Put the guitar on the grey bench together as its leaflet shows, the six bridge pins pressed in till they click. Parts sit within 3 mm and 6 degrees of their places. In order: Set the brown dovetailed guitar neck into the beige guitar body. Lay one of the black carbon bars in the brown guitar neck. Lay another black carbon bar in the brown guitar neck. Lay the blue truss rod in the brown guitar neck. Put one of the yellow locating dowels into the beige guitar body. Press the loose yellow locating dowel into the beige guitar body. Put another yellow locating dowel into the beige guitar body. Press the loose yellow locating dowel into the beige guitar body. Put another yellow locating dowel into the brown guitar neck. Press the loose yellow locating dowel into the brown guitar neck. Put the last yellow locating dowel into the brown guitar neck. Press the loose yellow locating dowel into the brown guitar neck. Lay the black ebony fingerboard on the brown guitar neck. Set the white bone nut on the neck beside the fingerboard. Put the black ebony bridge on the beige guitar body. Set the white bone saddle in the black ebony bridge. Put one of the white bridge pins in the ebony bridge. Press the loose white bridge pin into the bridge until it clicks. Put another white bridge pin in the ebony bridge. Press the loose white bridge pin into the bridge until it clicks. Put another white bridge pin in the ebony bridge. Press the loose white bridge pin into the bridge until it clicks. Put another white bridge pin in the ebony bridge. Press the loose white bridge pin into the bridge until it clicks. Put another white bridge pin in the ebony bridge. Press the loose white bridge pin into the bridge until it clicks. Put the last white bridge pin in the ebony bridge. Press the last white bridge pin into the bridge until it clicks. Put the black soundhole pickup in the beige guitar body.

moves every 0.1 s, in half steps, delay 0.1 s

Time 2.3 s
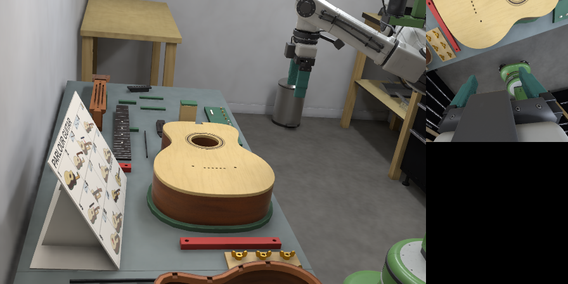C525 R569610581500600500497500600094e640579549

hold
R499498516
R498498538
R494498565
R492496586
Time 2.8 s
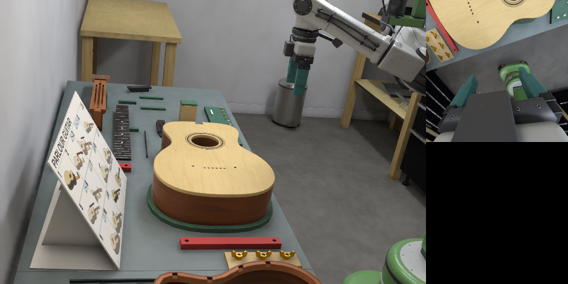C525 R568610588500600500497500600094e636579550

R493496583e446494511
R496496567
R497496541
hold
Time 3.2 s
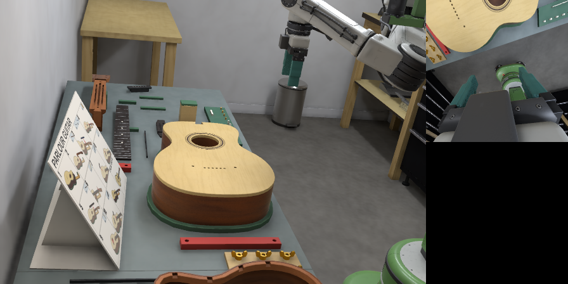C525 R567609602500600500497500600094e626578552

hold
hold
R500500500
hold
Re495518503
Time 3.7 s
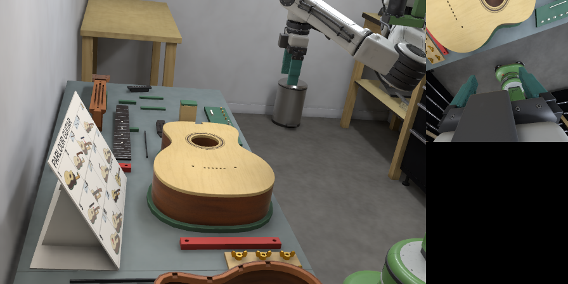C525 R567609603500600500497500600094e626578552

Re492530506
hold
hold
hold
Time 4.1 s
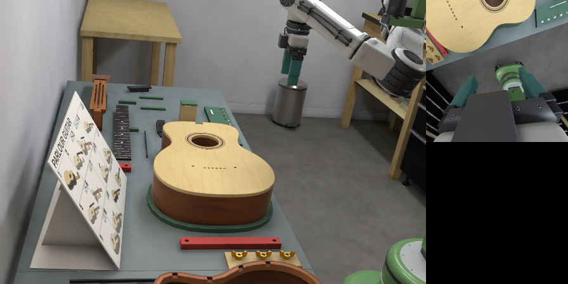C525 R567609603500600500497500600094e625582553

hold
B501499500
B504495501
B508488503
B514481504
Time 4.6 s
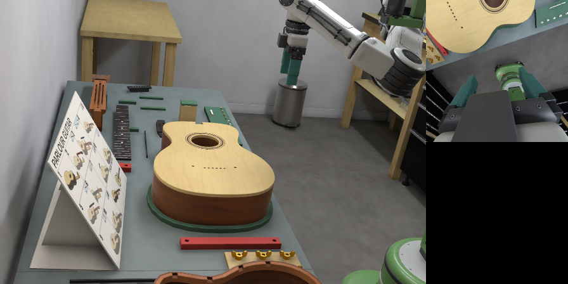C525 R565609604500600500496500600094e623582555

B519475505
B523470506
B527464508
B531459509
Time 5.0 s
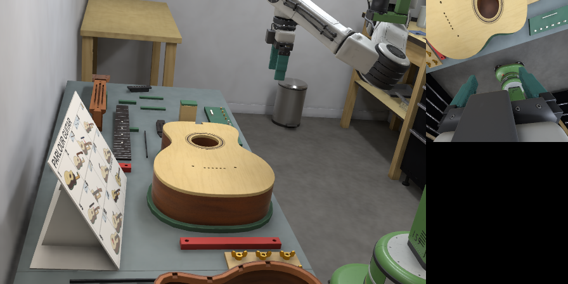C525 R556609614500600500494500600094e614582566

B534455509
B536452510
B538450511
B540448511
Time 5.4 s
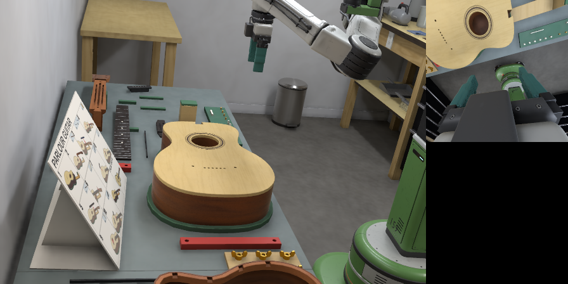C525 R540609629500600500491500600094e600582582

B540447511
B539448511
B539449511
B537451510
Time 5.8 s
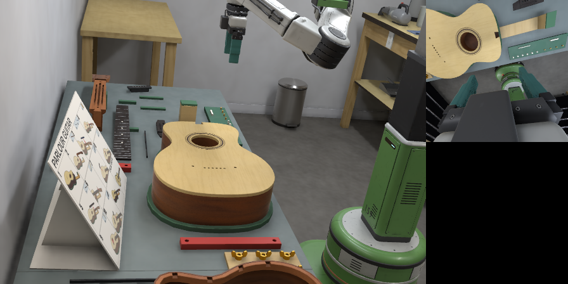C525 R522609645500600500488500599094e584582600

B535454509
B532458509
B528462508
B524467507
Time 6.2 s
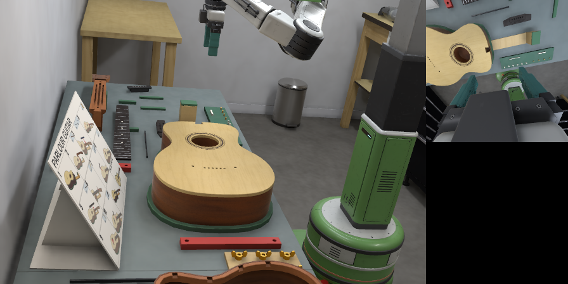C525 R507610657500600500485500599094e570582614

B520473506
B516480504
B510487503
B505493501
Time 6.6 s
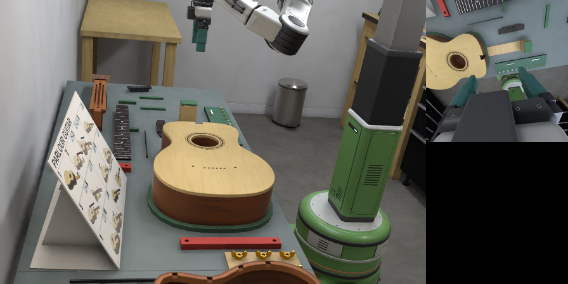C525 R499610663500600500484500599094e563582621

hold
hold
hold
hold
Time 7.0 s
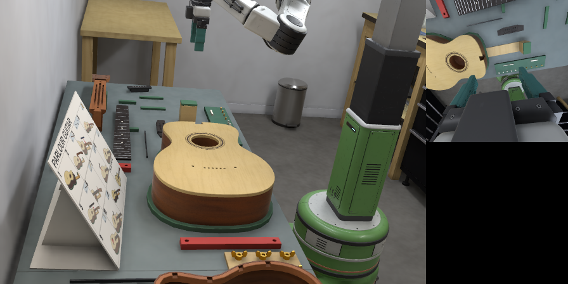C525 R499609664500600500484500599094e563582622

hold
R500504500
R500514500e500514500
R500528500e500530500
R500540500e500542500
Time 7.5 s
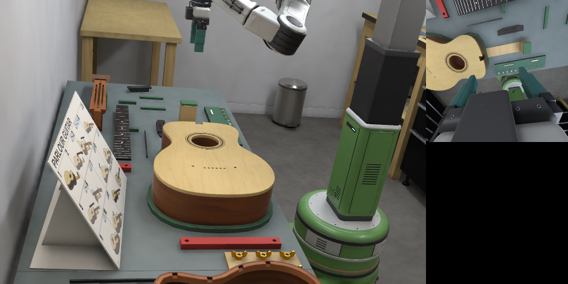C525 R499612664500600500484500599094e563585622

R500550500e503548500
R501548502e503546500
R501540502e500538500
R500540500e500540500
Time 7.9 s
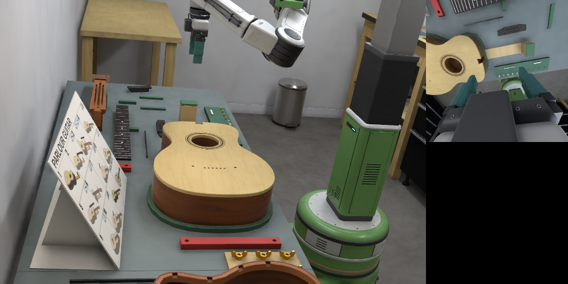C525 R499622664500600500484500599094e563594622

R500538500e500540500
R500534500e500536500
R500532500e500534500
R500532500e500532500
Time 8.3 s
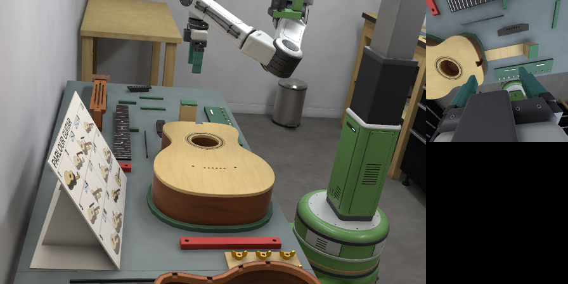C525 R499629664500600500484500599094e563602622

R501530502e500532500
R501530502e500532500
R500530500e500532500
R500530500e500530497
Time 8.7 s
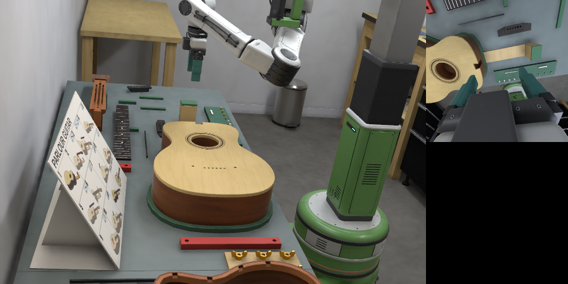C525 R499636664500600500484500599094e563609622

R500530500e499532498
R500524500e497528500
hold
hold
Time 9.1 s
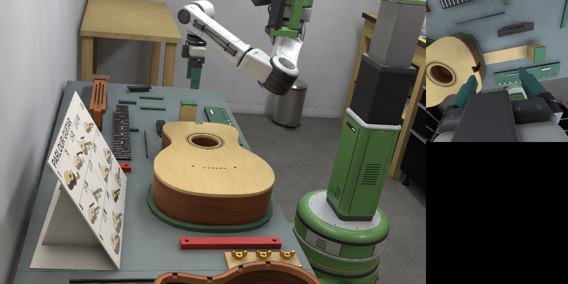C525 R499642664500600500484500599094e563614622

hold
hold
hold
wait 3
R476506514500488500478e478486501
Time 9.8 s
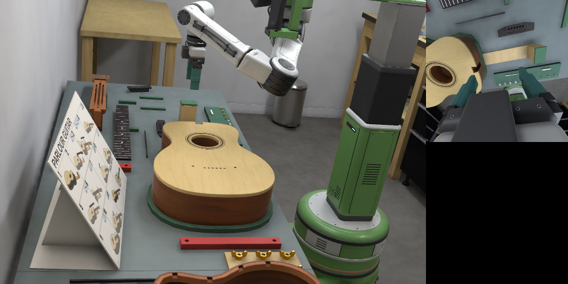C525 R499642664500600500484500599094e563614622

R449514531500472500500e449486507
R421520548500460500500e415482518
R405524557500452500500e402484527
R399526561500448500500e396492536
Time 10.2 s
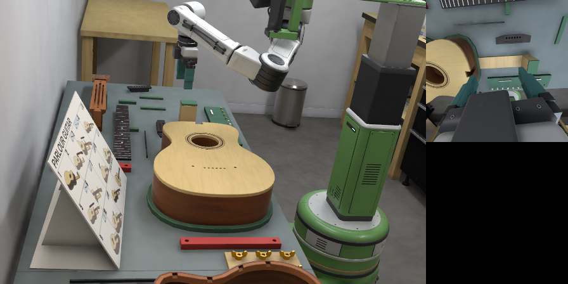C525 R487645671501600500463500593084e547610625

R397526562500446503500e399500544
R397528562500446503500e404492548
R397526562500446500500e405488557
R397526562500448500500e411484560
